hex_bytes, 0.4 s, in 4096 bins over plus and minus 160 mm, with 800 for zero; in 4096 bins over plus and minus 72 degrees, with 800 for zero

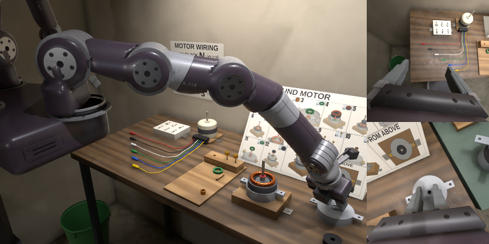R 386 528 679, 44 84 33, 59 1 -80, 27. L -374 278 1150, 39 87 31, 64 -1 -77, 94. Base. Camera 571, -2 37 93, 100 5 0

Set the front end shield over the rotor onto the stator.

7F17FC842800800800B56800800800800800800000800800800
